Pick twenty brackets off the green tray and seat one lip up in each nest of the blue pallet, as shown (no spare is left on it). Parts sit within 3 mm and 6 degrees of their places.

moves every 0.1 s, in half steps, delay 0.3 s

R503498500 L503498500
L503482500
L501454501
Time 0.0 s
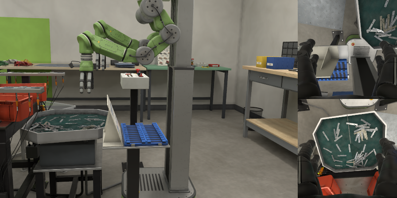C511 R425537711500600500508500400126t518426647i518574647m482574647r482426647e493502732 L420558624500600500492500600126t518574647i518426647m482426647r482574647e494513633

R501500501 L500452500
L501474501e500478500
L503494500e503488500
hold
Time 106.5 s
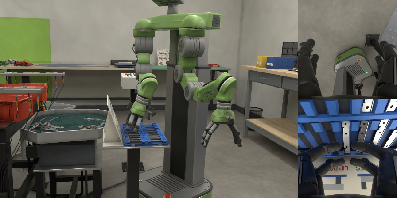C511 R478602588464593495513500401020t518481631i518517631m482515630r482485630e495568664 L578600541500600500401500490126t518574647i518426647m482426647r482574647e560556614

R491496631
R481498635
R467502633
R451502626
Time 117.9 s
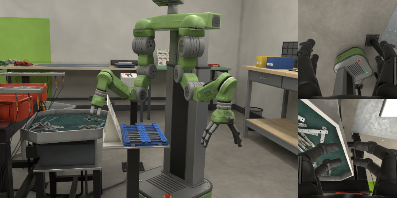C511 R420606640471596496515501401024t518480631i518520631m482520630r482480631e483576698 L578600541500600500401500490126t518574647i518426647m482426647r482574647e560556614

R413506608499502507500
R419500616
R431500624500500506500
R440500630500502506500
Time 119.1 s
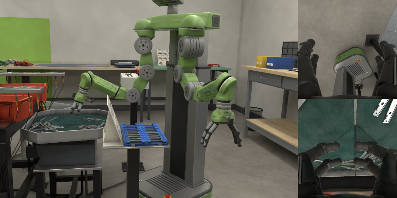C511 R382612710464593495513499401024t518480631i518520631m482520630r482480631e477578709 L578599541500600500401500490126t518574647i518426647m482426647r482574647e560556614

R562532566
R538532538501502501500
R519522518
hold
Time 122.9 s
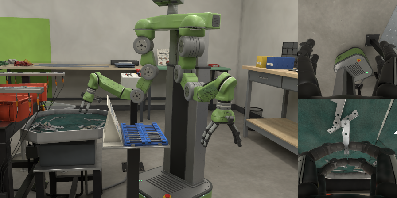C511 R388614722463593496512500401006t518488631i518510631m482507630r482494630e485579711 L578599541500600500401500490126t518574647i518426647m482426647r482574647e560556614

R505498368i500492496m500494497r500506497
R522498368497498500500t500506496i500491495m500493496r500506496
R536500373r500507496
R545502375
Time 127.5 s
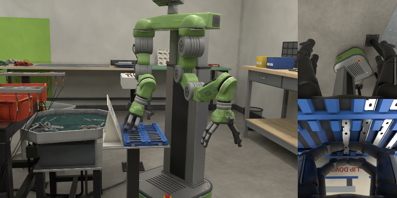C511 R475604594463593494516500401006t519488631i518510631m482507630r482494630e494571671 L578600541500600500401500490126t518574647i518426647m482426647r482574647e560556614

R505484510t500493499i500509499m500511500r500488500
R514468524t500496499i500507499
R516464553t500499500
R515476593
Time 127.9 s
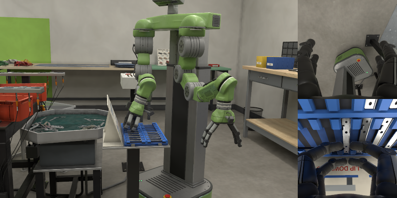C511 R475603594463593494516500401013t519484631i518513631m482510630r482490630e494571670 L578600541500600500401500490126t518574647i518426647m482426647r482574647e560556614

R502490624
R484498635
R461500630501504501500
R438502620503510500500
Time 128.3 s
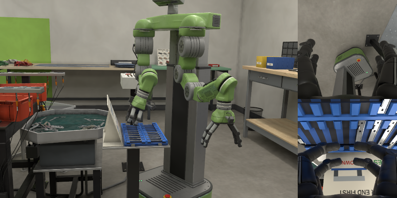C511 R478597605463593493516499401024t519480631i518520630m482519630r482480630e495571679 L578600541500600500401500490126t518574647i518426647m482426647r482574647e560556614

R412508595503518500500
R385514562503524500500
R368518536503528500500
R362518525501532501500
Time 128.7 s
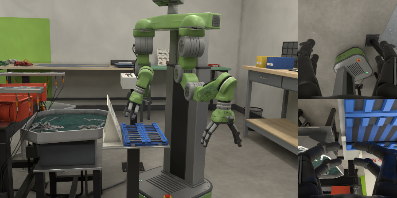C511 R469597634464593494512499401024t519480631i518520630m482519630r482480630e492574707 L578599541500600500401500490126t518574647i518426647m482426647r482574647e560556614

R362522522500534503500
R365526519500536503500
R368536525500536500500
R372546534500536500500
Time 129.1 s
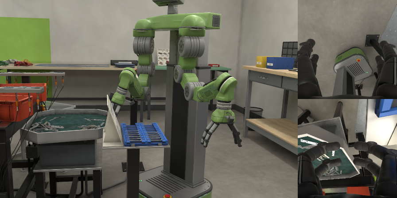C511 R442601642464593503492500400024t519480631i518520630m482519630r482480630e489578703 L578600541500600500401500490126t518574647i518426647m482426647r482574647e560556614

R379544551499538501500
R385530568499540501500
R388514579499540501500
R389504585500540503500
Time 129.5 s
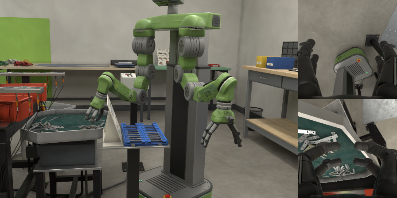C511 R416609648467594512466500406024t519480631i518520630m482519630r482480630e480579696 L578600541500600500401500490126t518574647i518426647m482426647r482574647e560556614

R387500586500540503500
R386498585499540501500
R386498585499538501500
R386498585499536501500
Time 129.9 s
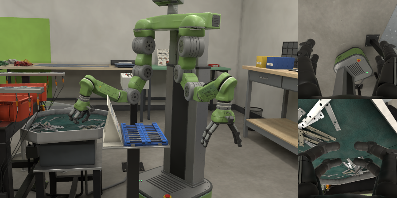C511 R393613664472594521441500419024t519480631i518520630m482519630r482480630e468577693 L578599541500600500401500490126t518574647i518426647m482426647r482574647e560556614

R386500585501536501500
R386506585501534501500
R388514582499530501500
R394522579499524501500
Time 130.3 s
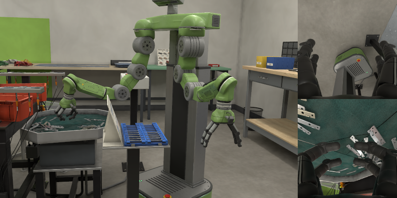C511 R369613681479594527421500438024t519480631i518520630m482519630r482480630e449569693 L578599541500600500401500490126t518574647i518426647m482426647r482574647e560556614

R416528564500518503500
R444534543499512504500
R471528522
Re483470503
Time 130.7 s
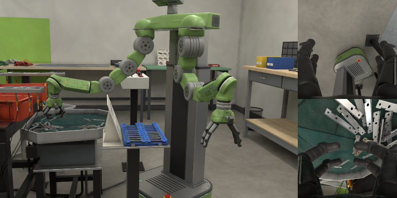C511 R347617698486594531411502455024t519480631i518520630m482519630r482480630e429555696 L578599541500600500401500490126t518574647i518426647m482426647r482574647e560556614

Re494482500
R501498501
hold
Re493482499
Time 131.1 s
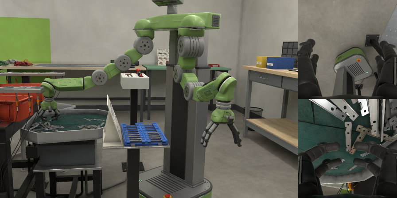C511 R342622702486594531409501459024t519480631i518520630m482519630r482480630e425551697 L578599541500600500401500490126t518574647i518426647m482426647r482574647e560556614

hold
R503498500
hold
hold
R501498499
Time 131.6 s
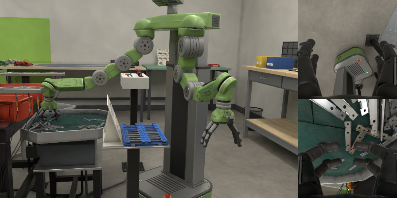C511 R341622702486594531409500458024t519480631i518520630m482519630r482480630e426551697 L578599541500600500401500490126t518574647i518426647m482426647r482574647e560556614

Re491480497
hold
hold
R501514501t500504499i500497500m500498500r500502500
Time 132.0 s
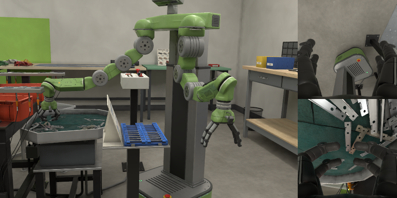C511 R342622702486594531409500458024t519480631i518520630m482519630r482480630e426551697 L578599541500600500401500490126t518574647i518426647m482426647r482574647e560556614

R501530501500502500500t500506499i500495500m500496500r500505500
R501528501t500505500
R501516501t500503500i500495500m500496500r500505500
R504512501t500502500i500496501m500496500r500505500
R506510503t500502500m500496500r500505500
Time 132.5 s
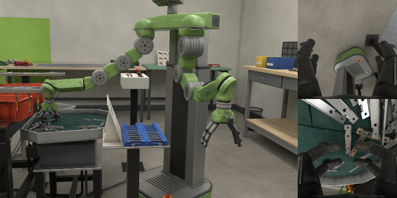C511 R342625702486594531409500459019t519483630i518518630m482518630r482482630e424550696 L578599541500600500401500490126t518574647i518426647m482426647r482574647e560556614

Rt500503500i500497501m500496500r500505500
Rt500503500i500497501m500496500r500505500
Rt500504500m500496500r500505500
Rt500504500i500498502m500496500r500505500
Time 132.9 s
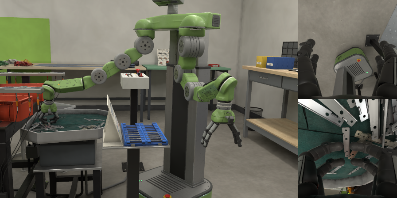C511 R341626701485594531409499459008t519487630i518511629m482513630r482488630e424549696 L578599541500600500401500490126t518574647i518426647m482426647r482574647e560556614

Rt500504500i500497501m500496500r500504500
Rt500504500i500497501m500496500
R507502504t500504500i500497501m500496500r500502500
R507494504i500496501
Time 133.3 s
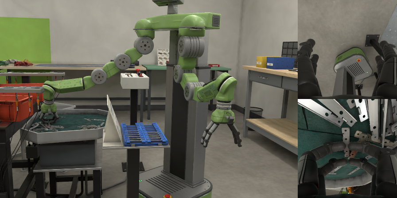C511 R341626701485594531409499459002t519491630i518509629m482509630r482493630e424549696 L578599541500600500401500490126t518574647i518426647m482426647r482574647e560556614

R504478504t499500500i500500501m500499499
R503464503t500502498i500497498m500496497r500505497
R501468501m500495497r500506497
Rm500495498
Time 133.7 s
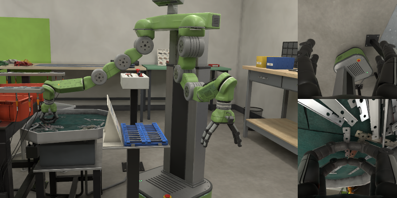C511 R342625702486594531409500459000t519494631i518508631m482507631r482494632e425550697 L578599541500600500401500490126t518574647i518426647m482426647r482574647e560556614

Rt500502499
hold
R503498500500498500500m500496498r500504498
R508494497500490500500t500498499i500501499m500501498r500499498
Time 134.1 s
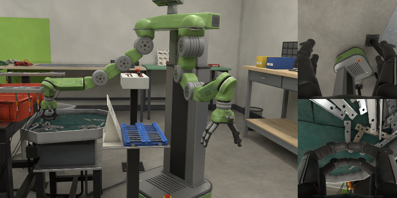C511 R342621702486594531409500459000t519495630i518507630m482507631r482495631e425551697 L578599541500600500401500490126t518574647i518426647m482426647r482574647e560556614

R515492492500478500500t500490501i500508500m500509499r500491499
R521494486500464500500t500486501i500512501m500513500r500485500
R523496484500454500500t500488501i500511501m500512501
R525498485500446500500
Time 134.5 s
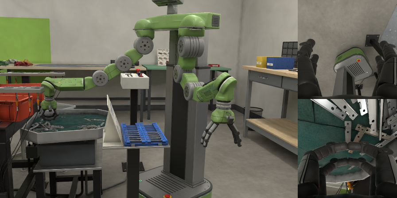C511 R342620701485594530411500455000t519493630i518508630m482507630r482494631e429555697 L578599541500600500401500490126t518574647i518426647m482426647r482574647e560556614

R525498485500442500500t500498499
R525500485500442500500m500501500r500499500
R525500485500442500500
R524502486500446500500
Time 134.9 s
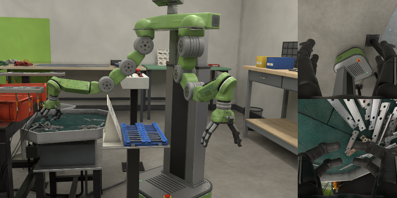C511 R346620698476594525428500430022t519480631i518519631m482519631r482481631e437562698 L578599541500600500401500490126t518574647i518426647m482426647r482574647e560556614

R521502486500450500500
R519506488500462500500
R515506490500474500500
R508504494500488500500
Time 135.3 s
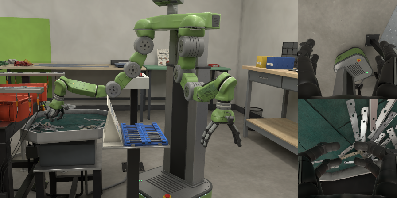C511 R351620694468594513463500407024t519480630i518520631m482520631r482480631e446569701 L578599541500600500401500490126t518574647i518426647m482426647r482574647e560556614

hold
hold
hold
R501514501
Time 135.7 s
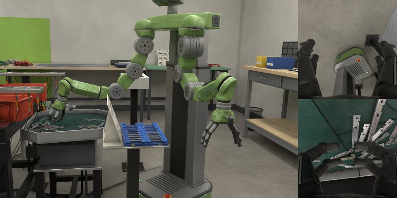C511 R354621692466594506482500402024t519480630i518520631m482520631r482480631e450572702 L578599541500600500401500490126t518574647i518426647m482426647r482574647e560556614

R500530503
R500530503
R501516501
R502506504
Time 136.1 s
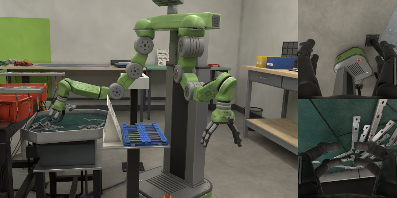C511 R354624692466594506482500402024t519480630i518520631m482520631r482480631e450572702 L578599541500600500401500490126t518574647i518426647m482426647r482574647e560556614

R503502508
R503502514
R504502520
R505502524
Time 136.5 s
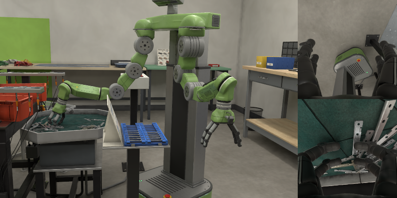C511 R354626692466594506482500402023t519480630i518520630m482520631r482480631e450572702 L578599541500600500401500490126t518574647i518426647m482426647r482574647e560556614

R505502521
R503498514
R503492506
R501482493
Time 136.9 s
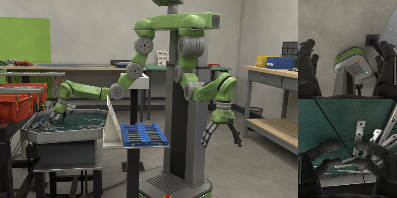C511 R354626696466594506482500402025t519480630i518521630m482520631r482480631e451573703 L578599541500600500401500490126t518574647i518426647m482426647r482574647e560556614

R499476483
R501478479
R501484479
R501492487
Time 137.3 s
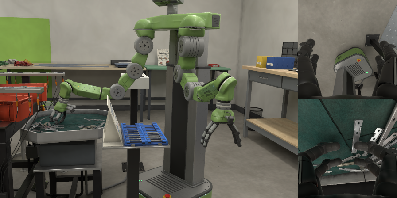C511 R354624695466594506482500402024t519480630i518520631m482520631r482480631e451573703 L578599541500600500401500490126t518574647i518426647m482426647r482574647e560556614

hold
hold
R501498501
R501500501t500503500i500497500m500497500r500504499
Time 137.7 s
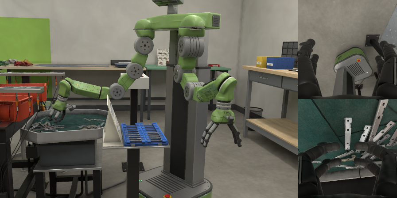C511 R354622692466594506482500402024t519480630i518520631m482520631r482480631e451572702 L578599541500600500401500490126t518574647i518426647m482426647r482574647e560556614

R500514500500504500500t500505500i500495500m500495500r500506499
R500530500500506500500t500505500i500495500m500495500
R501528501500506500500i500495500m500495500r500505500
R501518501t500502500i500495500m500495500r500505500
Rt500502500i500495500m500495500r500505500
Rt500503500i500495500m500495500r500505500
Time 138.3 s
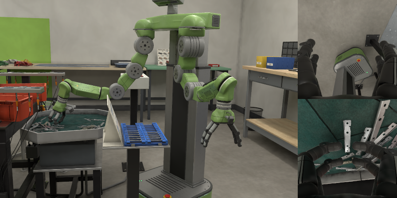C511 R354625692467594507480500402016t519484630i518516631m482516631r482484630e451572702 L578599541500600500401500490126t518574647i518426647m482426647r482574647e560556614

Rt500503500i500495500m500495499r500505500
Rt500504500i500495500m500495499r500505500
Rt500499500i500501500m500495500r500505500
Rt500501499i500498498m500499499r500501499
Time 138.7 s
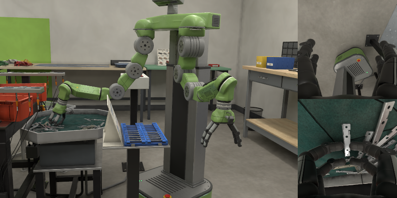C511 R354627692466594508479500402008t519487630i518511630m482511631r482490630e451573702 L578599541500600500401500490126t518574647i518426647m482426647r482574647e560556614

Rt500503498i500494496m500496497r500503497
Rt500505498i500491496m500494495r500506495
R501496501t500505498i500491496
R501486501i500490496m500493497r500507497
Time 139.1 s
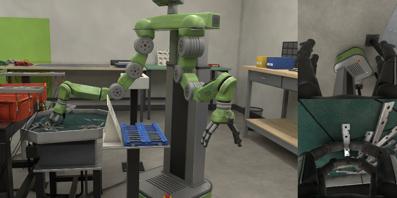C511 R354627692467594508479500402007t519487630i518510630m482507631r482493631e451573702 L578599541500600500401500490126t518574647i518426647m482426647r482574647e560556614

R501472501t500506497i500490495
R500462500t500504498i500493496m500496498r500504498
R500472500t500503499i500495497m500498499r500502499
R501488501
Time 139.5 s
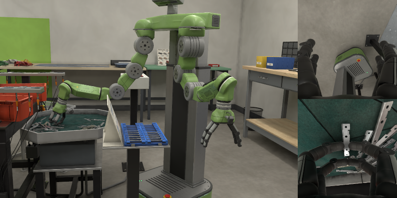C511 R354625692467594507479500402006t519488630i518510631m482506629r482494629e451573702 L578599541500600500401500490126t518574647i518426647m482426647r482574647e560556614

hold
hold
R514482488500498500500
R534466472
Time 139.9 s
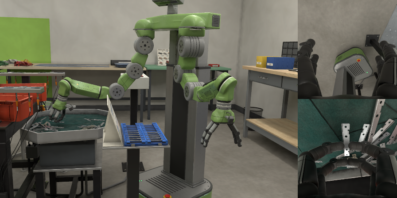C511 R354621692466594508479500402006t519488631i518510631m482506630r482494630e450572702 L578599541500600500401500490126t518574647i518426647m482426647r482574647e560556614

R562462448500496500500
R586468427500494500500t500504498i500494496m500497498r500504498
R600478416500492500500i500493496m500496498
R606488413499490499500t500505497i500492495m500495497r500505497
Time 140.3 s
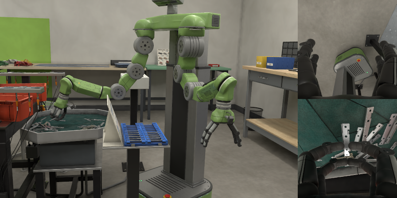C511 R359616688466594507480500402006t519488631i518510631m482506630r482494630e453573701 L578599541500600500401500490126t518574647i518426647m482426647r482574647e560556614

R608496410500490497500m500494497r500506497
R607498408500488497500t500506496i500491494m500493496r500507496
R607500408499488499500
R607498411499488499500
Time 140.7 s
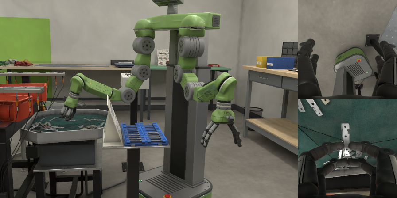C511 R382612668465594505487500401006t519488631i518510631m482506629r482494630e469578698 L578599541500600500401500490126t518574647i518426647m482426647r482574647e560556614

R609488415499488499500
R610474425499488499500
R617460445500488497500
R623450464500488497500
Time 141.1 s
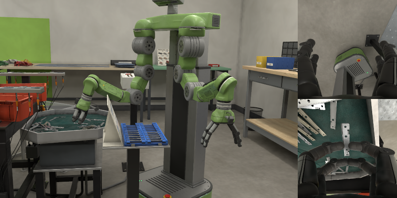C511 R402612651465594502494500400006t519488631i518510631m482506629r482494630e477579698 L578599541500600500401500490126t518574647i518426647m482426647r482574647e560556614

R629454481499488499500
R634468494499490499500
R639480498500490497500
R640486496500490497500
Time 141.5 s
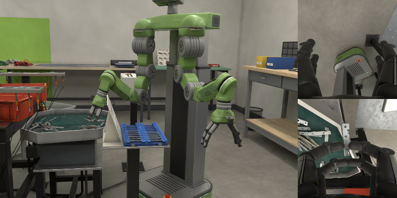C511 R426603640465594499503500400006t519488631i518510631m482506629r482494630e484579699 L578600541500600500401500490126t518574647i518426647m482426647r482574647e560556614

R637488485500490497500
R631488471500492497500
R614490439501494499500
R599496409
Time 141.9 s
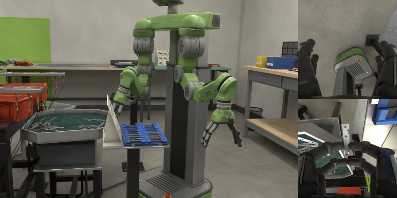C511 R455599639465594496510499401006t519488631i518510631m482506629r482494630e491577707 L578599541500600500401500490126t518574647i518426647m482426647r482574647e560556614

R591498393500498497500
R591500393
R590500398
R584500406
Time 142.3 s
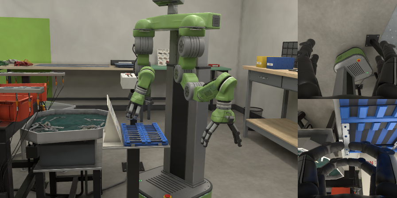C511 R478597624465593496514501401006t519488631i518510631m482506629r482494630e493571699 L578599541500600500401500490126t518574647i518426647m482426647r482574647e560556614

R565512427
R543524450
R523526475
R511522491
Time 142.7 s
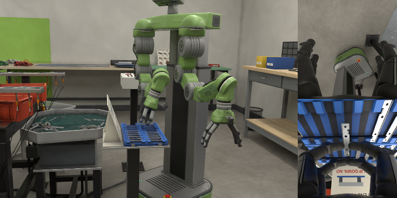C511 R496598603465594496514501401006t519488631i518510631m482506629r482494630e499567678 L578600541500600500401500490126t518574647i518426647m482426647r482574647e560556614

R504512498t499505497i500492496m500495497r500505497
Rt499503498i500495498m500497499r500503499
Rm500498499r500502499
hold
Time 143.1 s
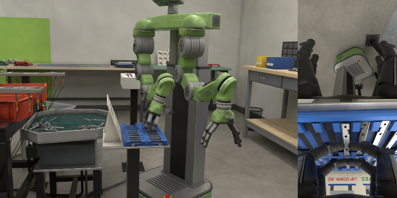C511 R500604598466594496514501401006t519488631i518510631m482506629r482494630e502569671 L578600541500600500401500490126t518574647i518426647m482426647r482574647e560556614

Ri500495497
hold
R499500504
hold
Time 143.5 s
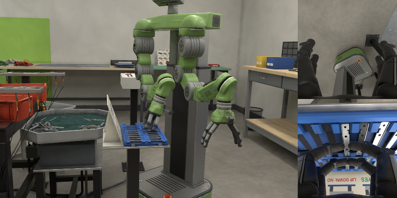C511 R500604598466594495514500401006t518488631i518510631m482506630r482494630e502569671 L578600541500600500401500490126t518574647i518426647m482426647r482574647e560556614

hold
hold
Rt500501499i500497498m500499499r500501499
R500496503t500501500i500499500m500499500r500501500
